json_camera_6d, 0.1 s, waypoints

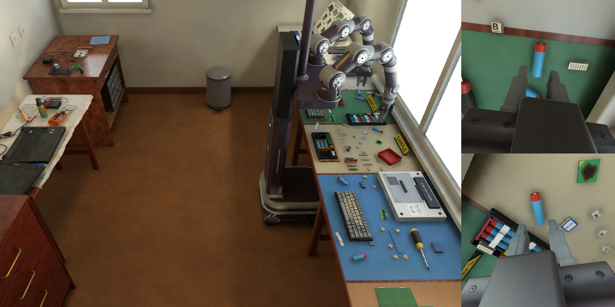R 911 -210 2266, 0 75 66, -62 52 -59, 31. L 904 -480 2606, -2 75 66, 100 5 -4, 31. Base. Camera 1435, 0 -75 -66
{"right": {"position": [0.911, -0.210, 2.266], "rotation": [0.784, 0.413, -0.464, -0.621, 0.520, -0.587], "gripper": 0.031}, "left": {"position": [0.904, -0.480, 2.606], "rotation": [0.061, -0.657, 0.752, 0.998, 0.052, -0.036], "gripper": 0.031}, "base": [0.000, 0.000, 0.000]}

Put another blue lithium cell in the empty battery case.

{"right": {"position": [0.911, -0.209, 2.266], "rotation": [0.788, 0.412, -0.457, -0.615, 0.522, -0.590], "gripper": 0.031}, "left": {"position": [0.905, -0.478, 2.609], "rotation": [0.021, -0.658, 0.753, 1.000, 0.024, -0.007], "gripper": 0.030}, "base": [0.001, 0.000, 0.000]}
